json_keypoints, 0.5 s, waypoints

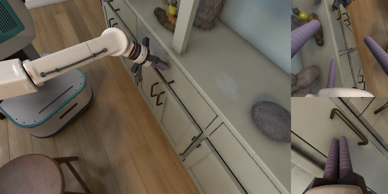R 705 336 611, 52 57 -64, -32 -57 -76, 8. L 426 389 810, 68 -8 -73, -45 -83 -32, 116. Camera 921 -99 1134, -31 43 -85, 80 60 2
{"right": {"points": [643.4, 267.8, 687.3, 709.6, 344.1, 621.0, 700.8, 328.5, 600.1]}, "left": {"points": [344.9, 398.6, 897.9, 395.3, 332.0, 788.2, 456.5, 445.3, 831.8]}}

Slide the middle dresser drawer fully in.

{"right": {"points": [624.9, 221.1, 693.8, 690.5, 295.6, 625.7, 684.2, 284.4, 610.2]}, "left": {"points": [345.3, 400.4, 897.5, 395.8, 333.8, 787.7, 457.1, 447.0, 831.5]}}
